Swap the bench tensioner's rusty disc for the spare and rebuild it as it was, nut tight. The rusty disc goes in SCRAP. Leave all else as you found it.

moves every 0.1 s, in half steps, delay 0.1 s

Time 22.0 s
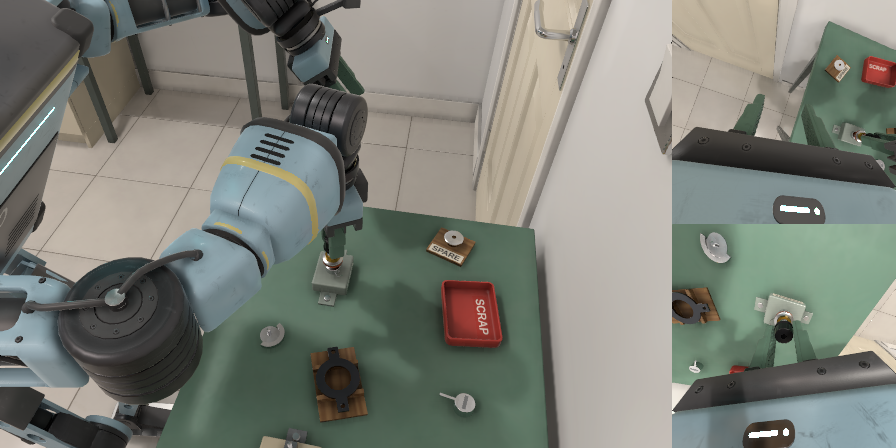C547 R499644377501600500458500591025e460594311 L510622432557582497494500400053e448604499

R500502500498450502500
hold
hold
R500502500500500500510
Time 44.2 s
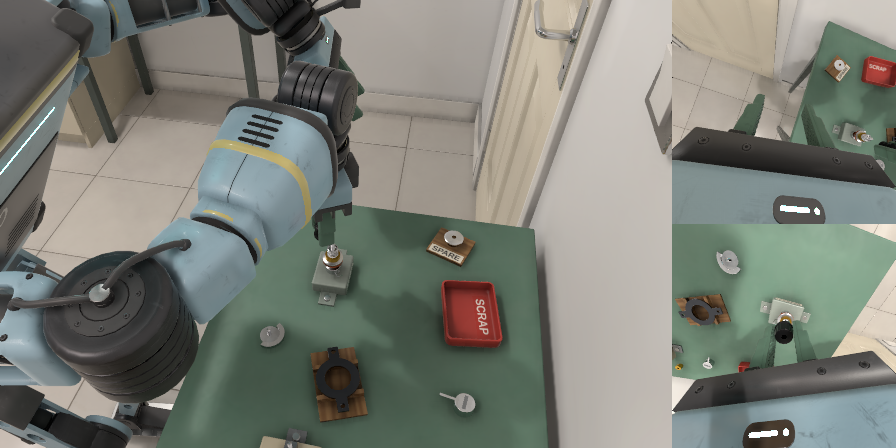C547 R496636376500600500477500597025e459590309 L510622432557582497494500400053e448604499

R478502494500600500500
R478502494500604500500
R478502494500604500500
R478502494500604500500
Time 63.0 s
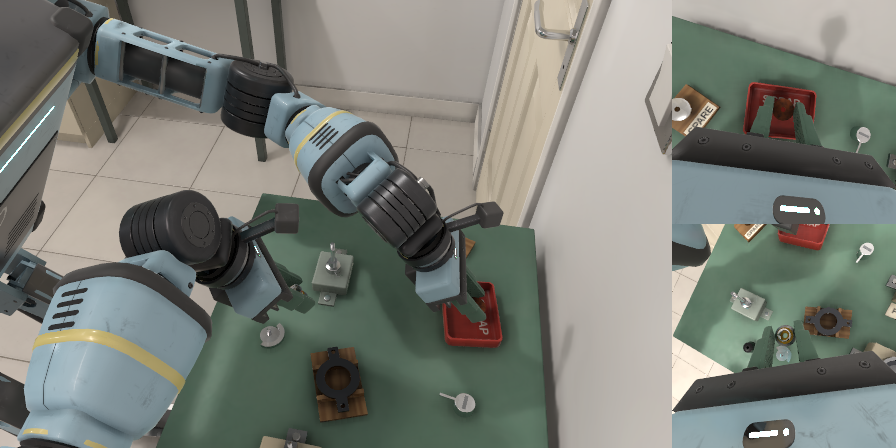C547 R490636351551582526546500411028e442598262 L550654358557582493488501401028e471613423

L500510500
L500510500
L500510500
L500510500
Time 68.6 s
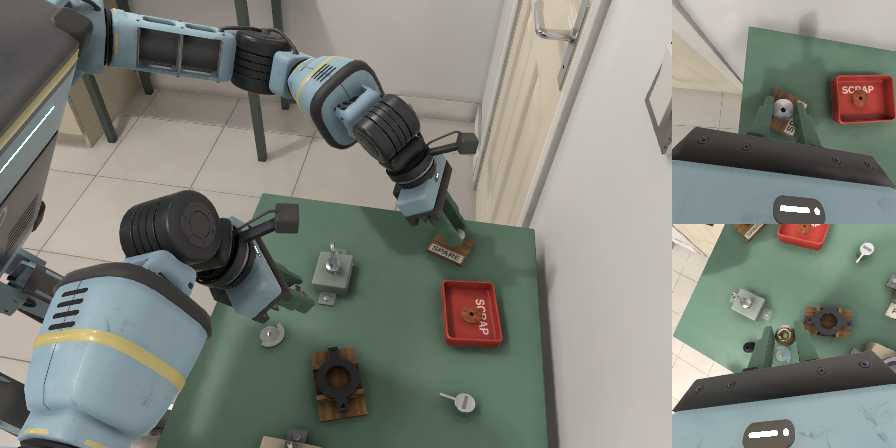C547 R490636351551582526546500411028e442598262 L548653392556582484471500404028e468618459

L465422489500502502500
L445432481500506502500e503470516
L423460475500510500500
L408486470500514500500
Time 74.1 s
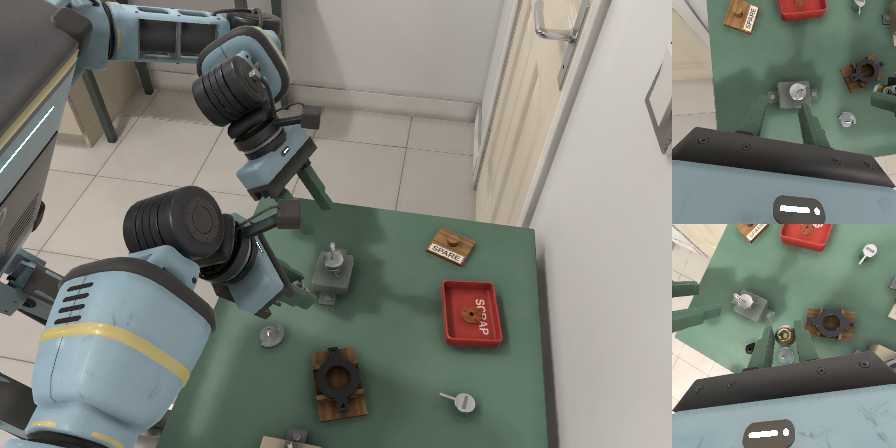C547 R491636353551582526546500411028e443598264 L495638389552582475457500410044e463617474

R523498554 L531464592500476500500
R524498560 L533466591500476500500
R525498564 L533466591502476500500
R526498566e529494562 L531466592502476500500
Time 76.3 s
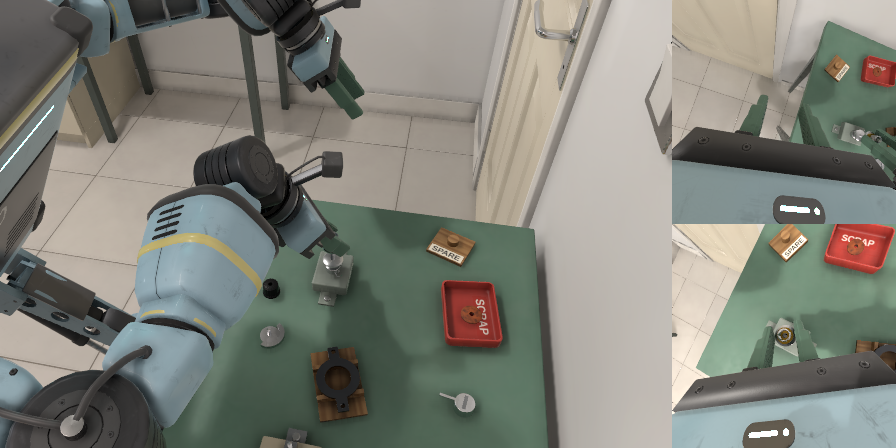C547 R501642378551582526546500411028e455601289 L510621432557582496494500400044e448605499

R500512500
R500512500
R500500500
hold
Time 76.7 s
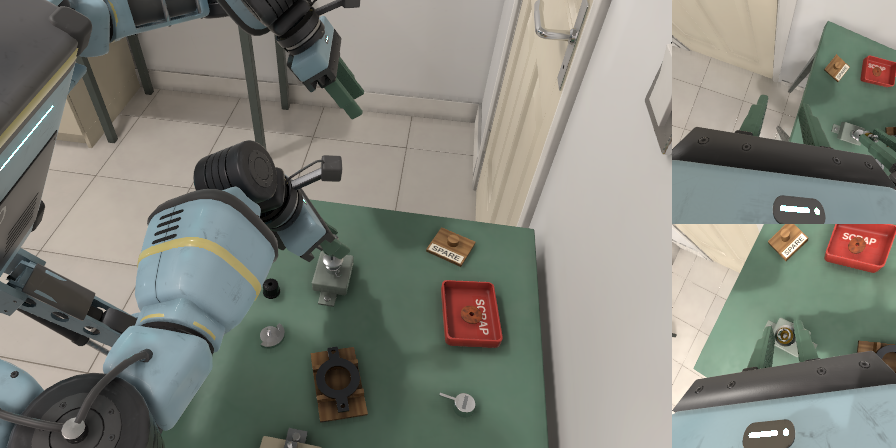C547 R501643378552581526546500411028e455602289 L509621432557582496494500400044e448605499

hold
hold
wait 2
R498500498
R498502498
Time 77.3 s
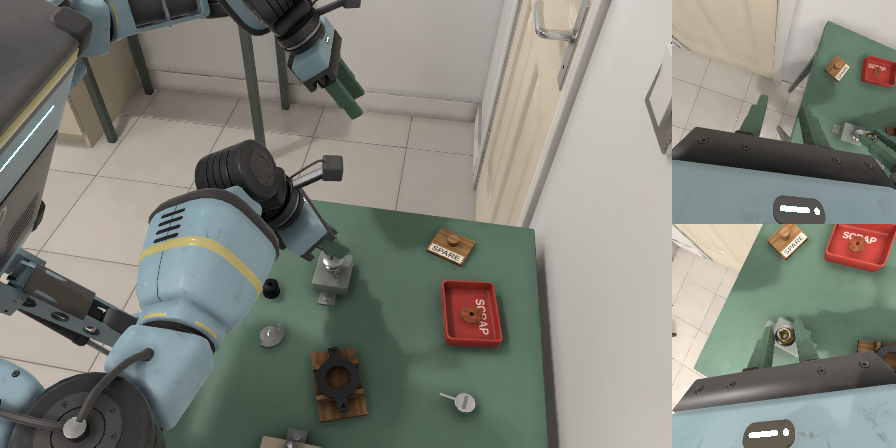C547 R501643378551582526546500411028e455602289 L510621432557582496494500400044e448605499

R500502500
R503500504
R502500502
R502498498
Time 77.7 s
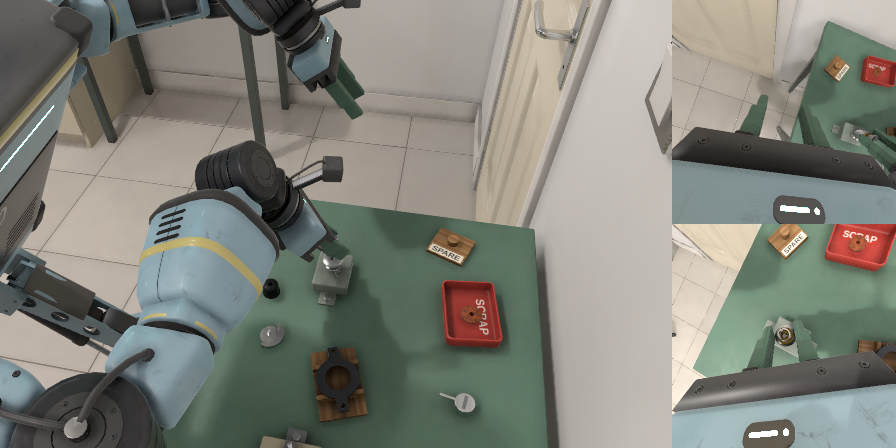C547 R501644378551582526546500411028e455602289 L510621432557582496494500400044e448605499

R500498500
R496500503
R498500500
hold
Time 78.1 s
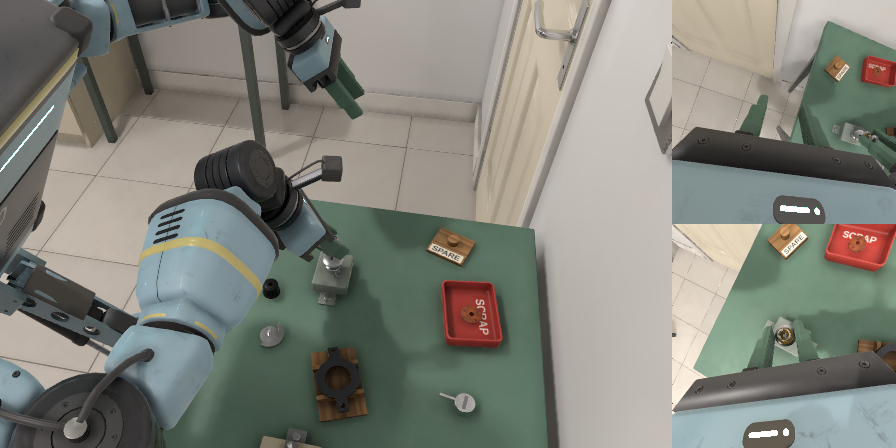C547 R501644378551582526546500411028e455602289 L510621432557582496494500400044e448605499

hold
R500502500
R500508500
R500512500
R500512500
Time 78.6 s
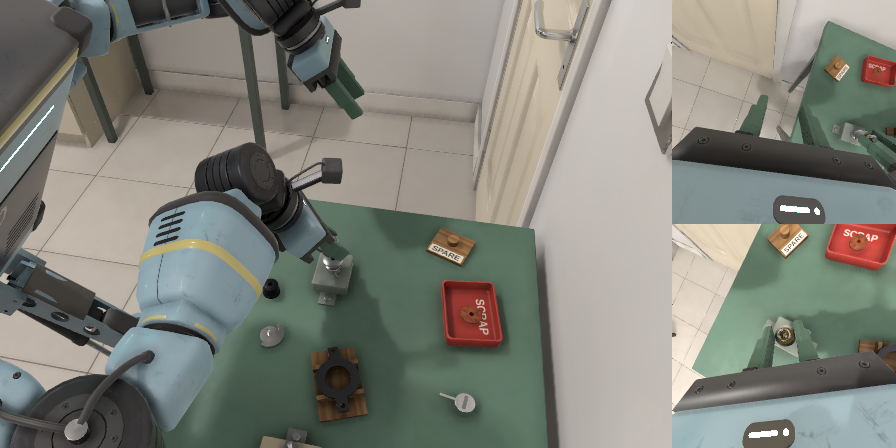C547 R501645378551582526546500411028e455603289 L510621432557582496494500400044e448605499

R500510500
R500510500
R500510500
R500510500
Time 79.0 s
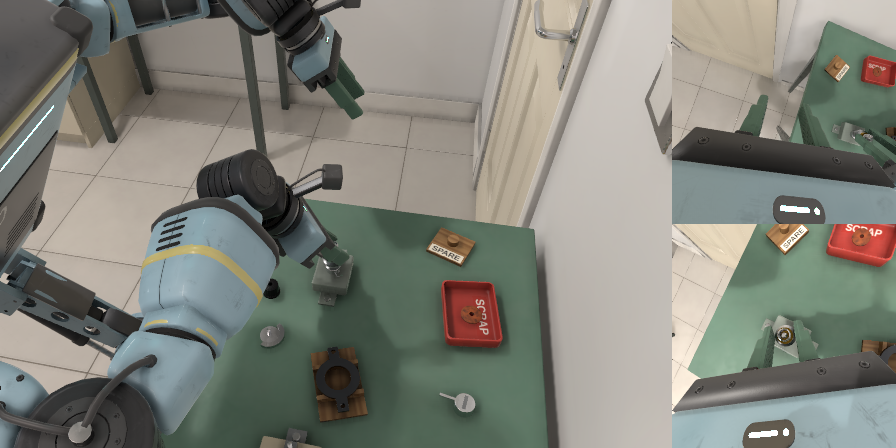C547 R501647378551582526546500411028e455604289 L510621432557582496494500400044e448605499

R500510500
R500512500
R500510500
R500500500
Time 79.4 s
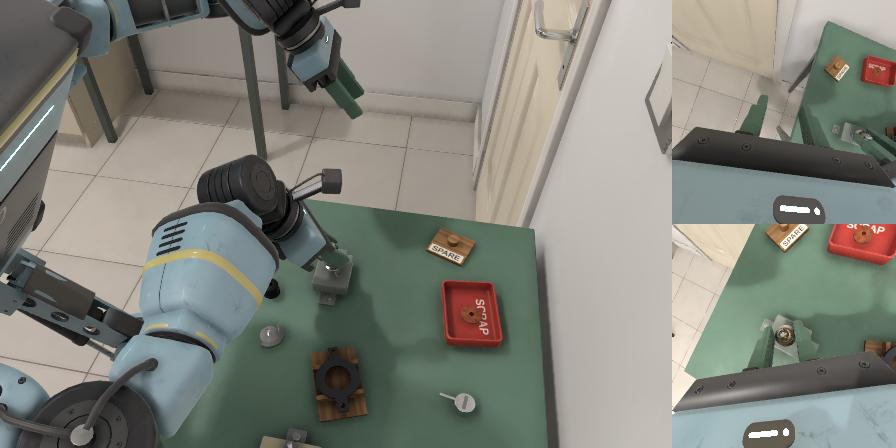C547 R501649378551582526546500411028e455605289 L509621432557582496494500400044e448605499

hold
hold
hold
hold
hold
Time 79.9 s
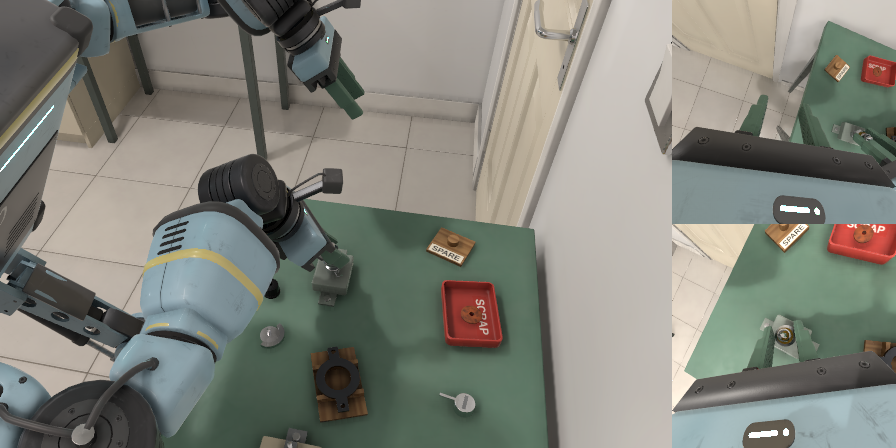C547 R501649378551582526546500411028e455605289 L510621432557582496494500400044e448605499

R500500500500500500516
hold
hold
hold
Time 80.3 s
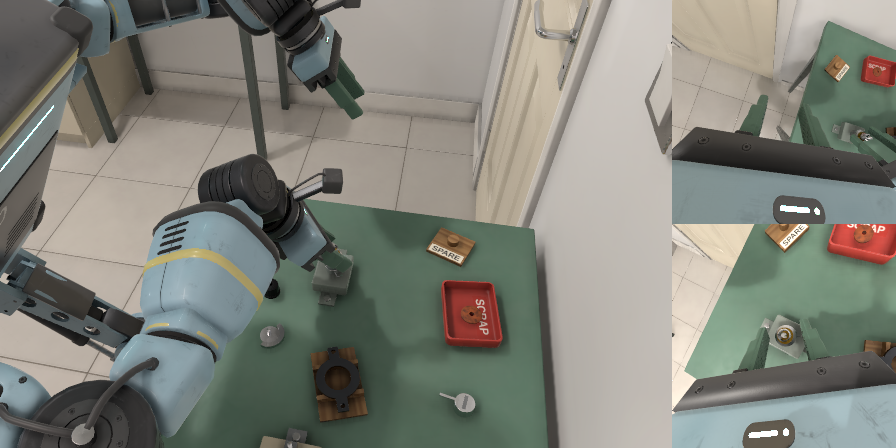C547 R501649378551582526546500411044e455605289 L510621432557582496494500400044e448605499

R500498500
R496488499
R493474495
R486456493498500502500
R478446490497500507500
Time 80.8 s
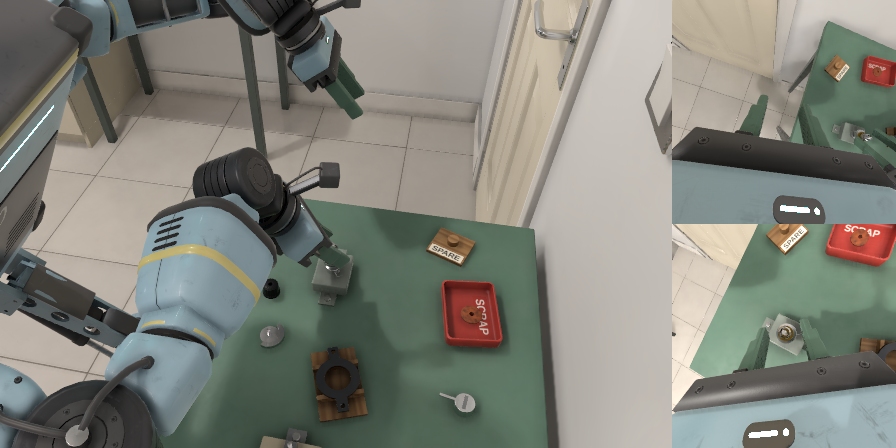C547 R500645378551582526546500411044e455604288 L510621432557582496494500400044e448605499

R469458488493500514500
R463478487486500523500
R457492488484500530500
R454500487482500534500
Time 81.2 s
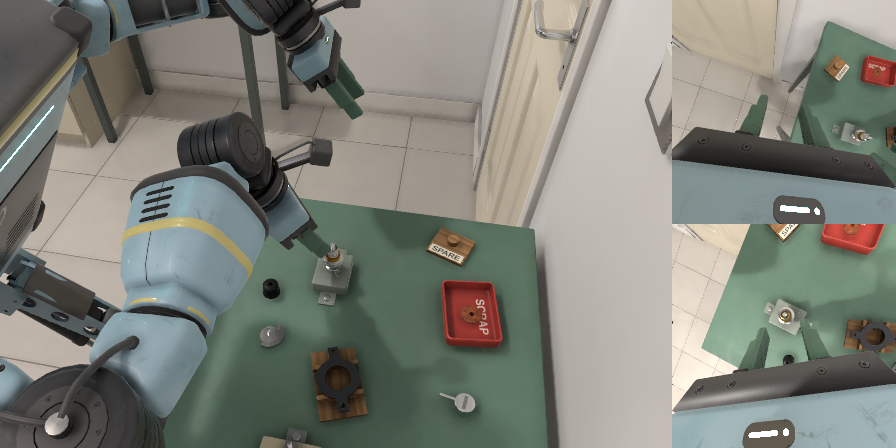C547 R492637375539590520546500411044e456597288 L510621432557582496494500400044e448605499

R454504487482500534500
R457508488484500532500
R461516490486500529500
R463528489485500527500
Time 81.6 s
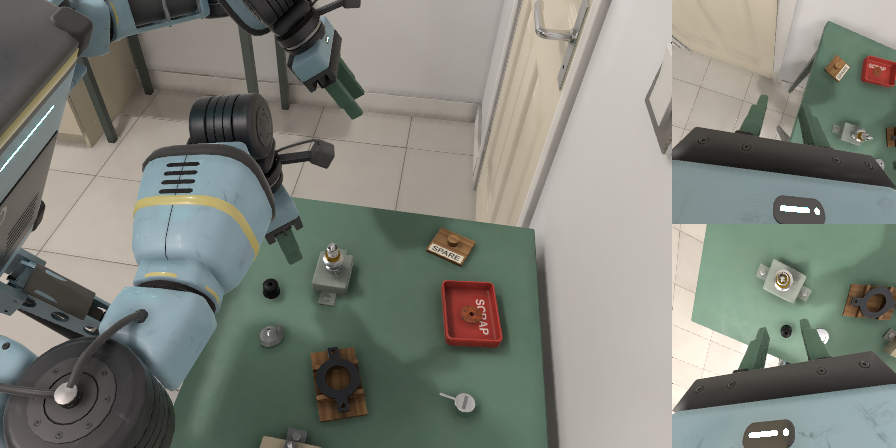C547 R483638372516598508546500411044e457595293 L510621432557582496494500400044e448605499

R472544491488500521500
R480556494493500514500
R487552497496500509500
R493538497
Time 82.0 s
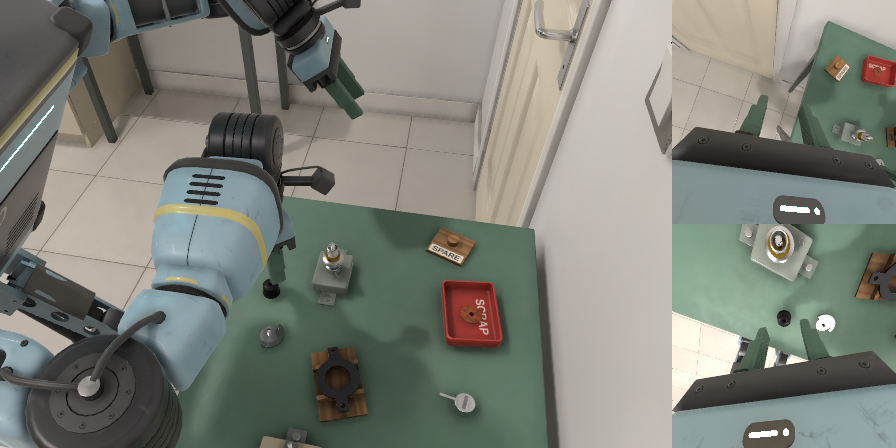C547 R477648371501600500546500411044e457599296 L510621432557582496494500400044e448605499

R496522499498500502500
hold
hold
hold
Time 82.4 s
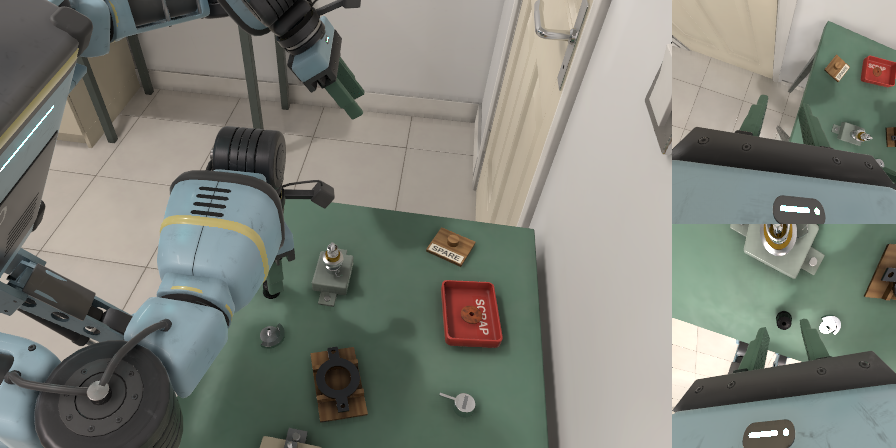C547 R476652370500600500546500411044e457602296 L510621432557582496494500400044e448605499

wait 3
R500512500
R500522500
R500530500e498510498
R500532500e498510498
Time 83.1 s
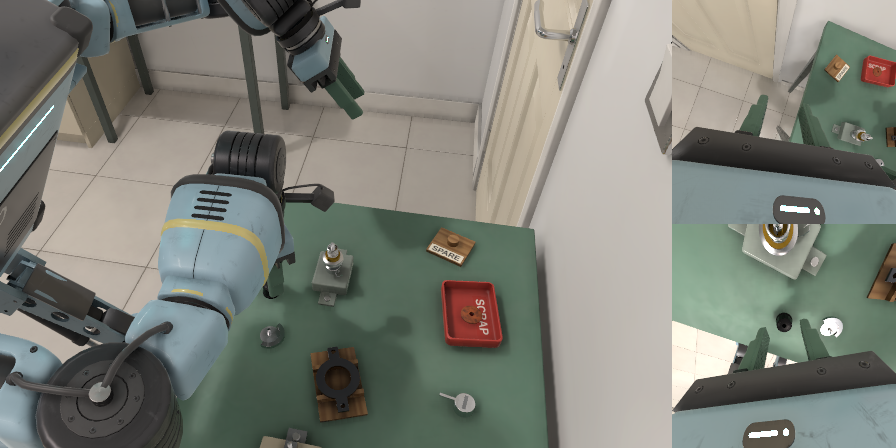C547 R476654370500600500546500411044e457603296 L510621432557582496494500400044e448605499

R500530500
R500524500
R500512500
hold
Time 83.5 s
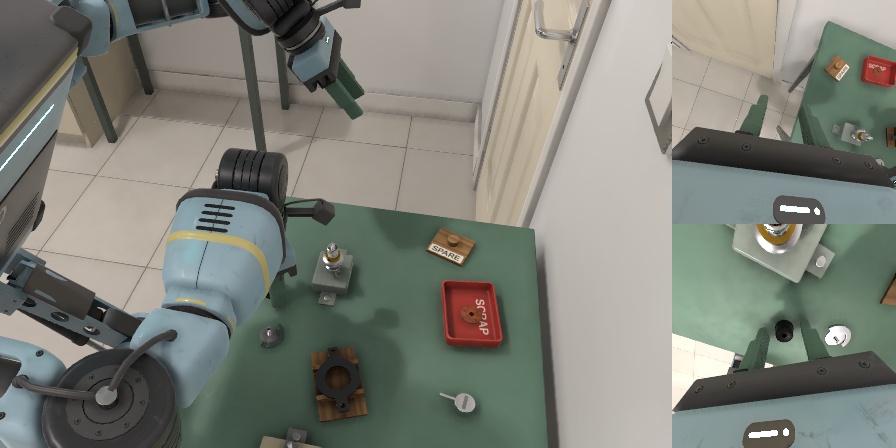C547 R476661370500600499546500411044e457606296 L510622432557582496494500400044e448605499

R500500500500500500460
R500500500500500500460
R500502500500500500460
hold
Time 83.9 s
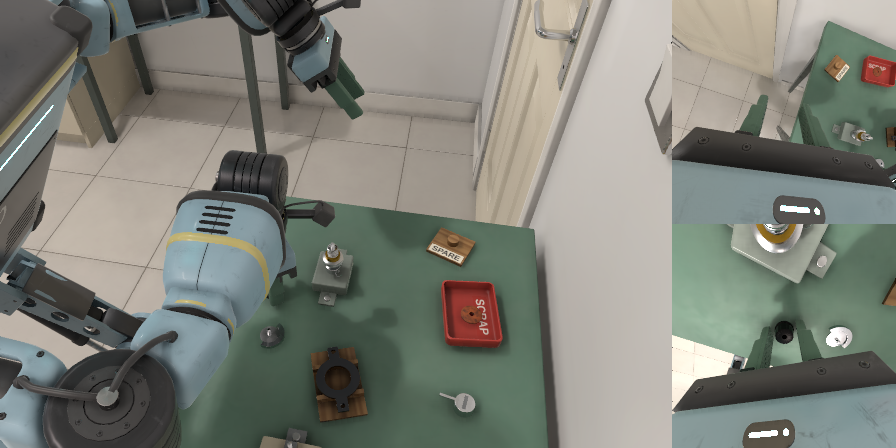C547 R476661370500600500546500411026e457606296 L510621432557582496494500400044e448605499

hold
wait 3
R500490500500480500500
R500476500500454500500
R500458500500426500500
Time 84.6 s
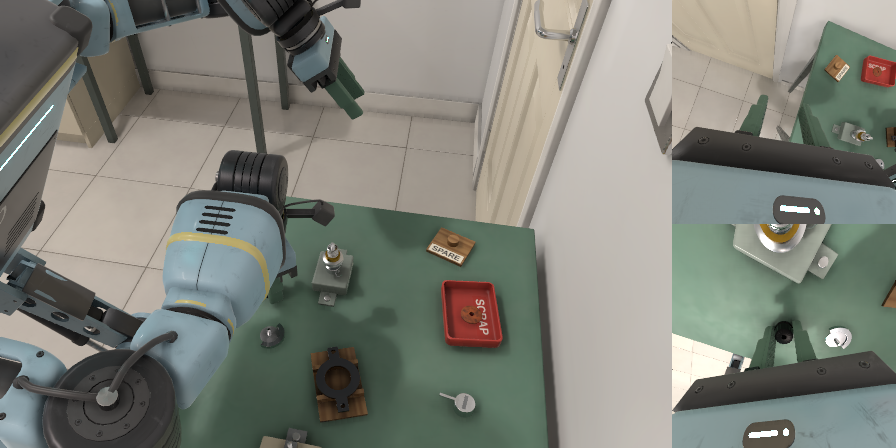C547 R476661370500600500551500414025e457606296 L510621432557582496494500400044e448605499

R500446500500404502500
R500442500500396502500
R502442502500392502500
R504446501500392500500
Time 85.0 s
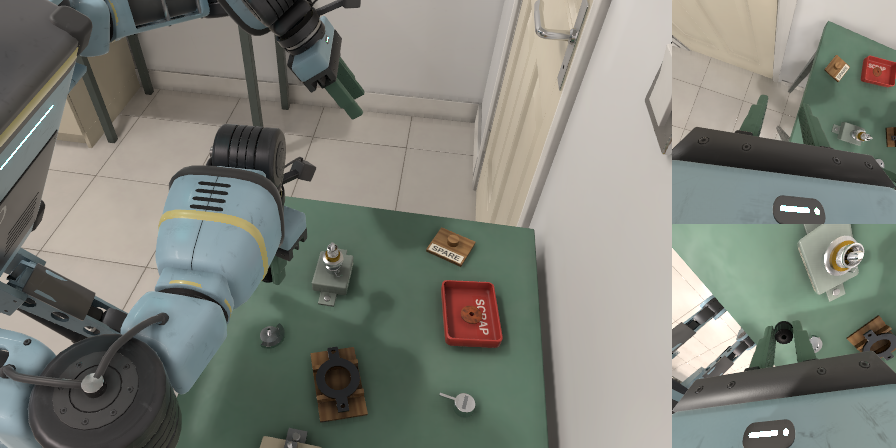C547 R476650370500600500593500464025e457599296 L510621432557582496494500400044e448605499

R507452503500390500500
R513462503500392502500
R524472505500396502500
R530484508500398500500
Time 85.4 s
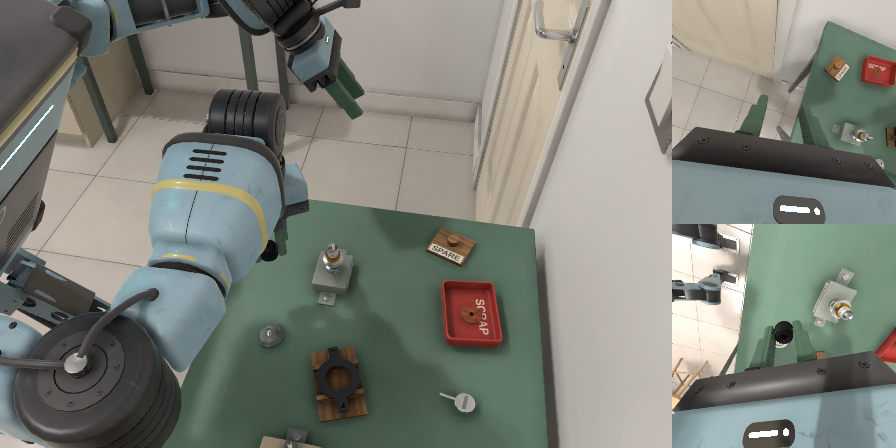C547 R478639371500600500590500544025e458593297 L510621432557582496494500400044e448605499

R535492511500400500500
R537498511500400500500
R539500510500400500500
R541502512500400500500
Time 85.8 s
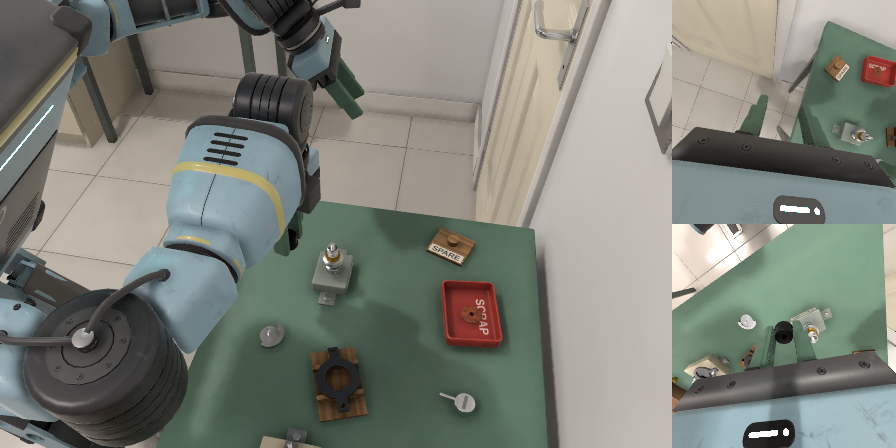C547 R485637373500600500534500594025e459591301 L510621432557582496494500400044e448605499

R541502512500400500500
R539502512500406500500
R535500511500416500500
R528500509500430500500
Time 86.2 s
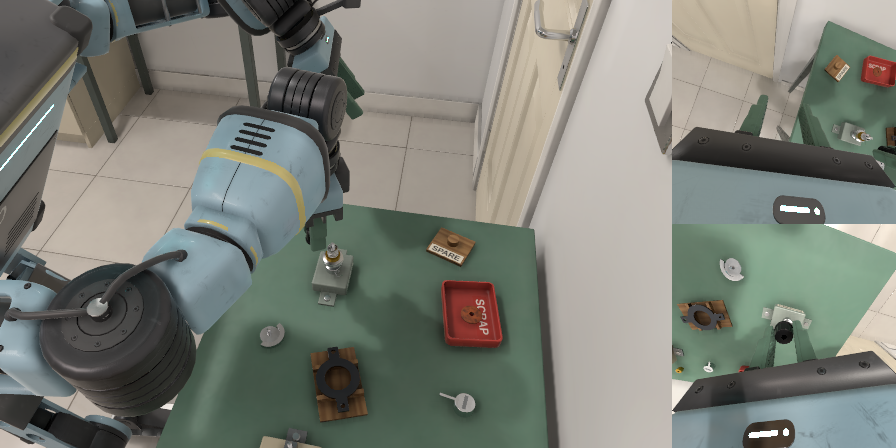C547 R494637376500600500461500592025e459591308 L510621432557582496494500400044e448605499

R520504506500448500500
R513508503500464500500
R507516503500480500500
R504518501500492500500
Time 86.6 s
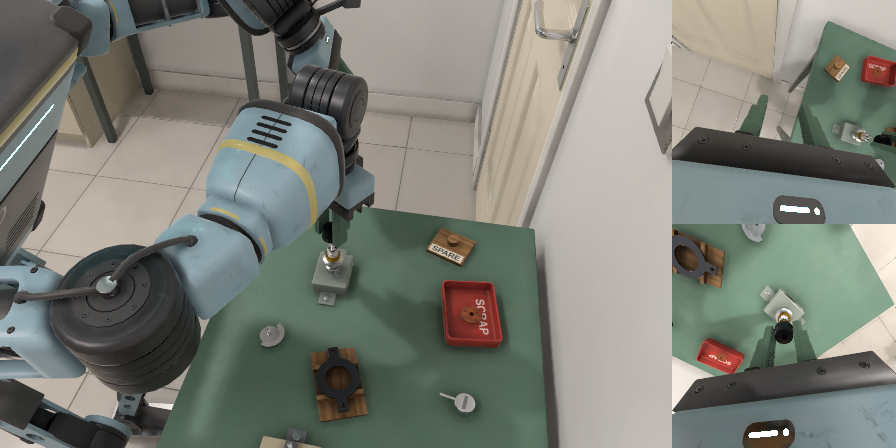C547 R499638377500600500427500569025e460591312 L510621432557582496494500400044e448605499

hold
hold
hold
R498502498
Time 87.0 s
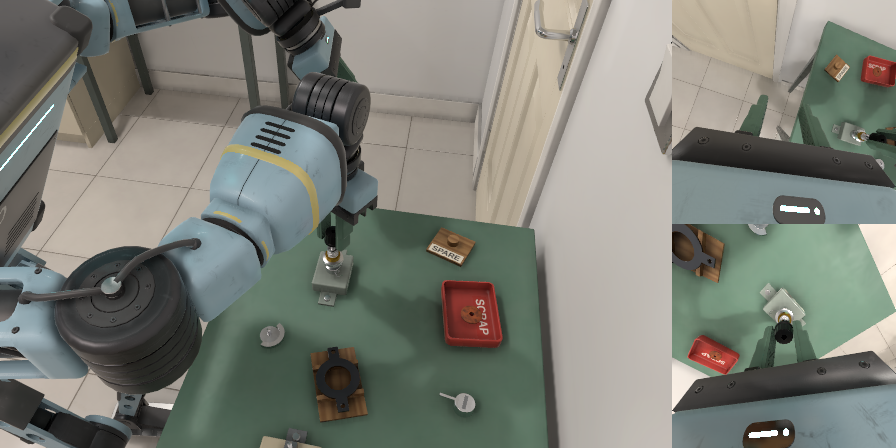C547 R500640377500600499425500566025e460592312 L510621432557582496494500400044e448605499

R498506498
R500508500
R500508500
R500508500
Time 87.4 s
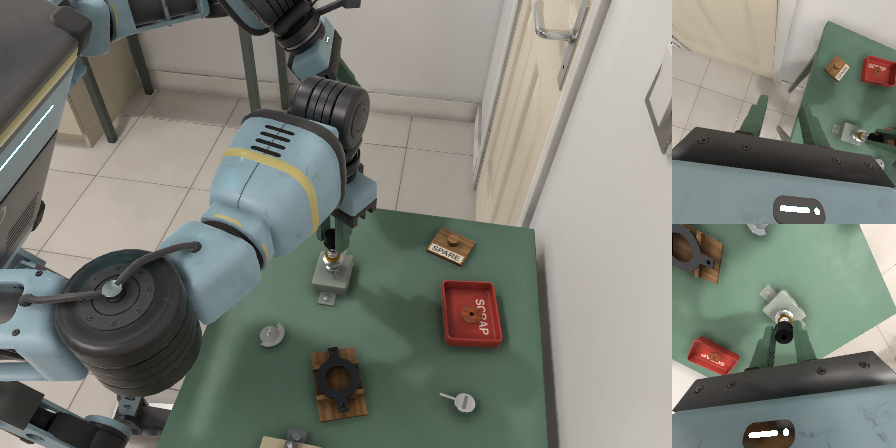C547 R499641377500600500425500566025e460593312 L510621432557582496494500400044e448605499

R500510500
R500510500
R500508500
R500500500
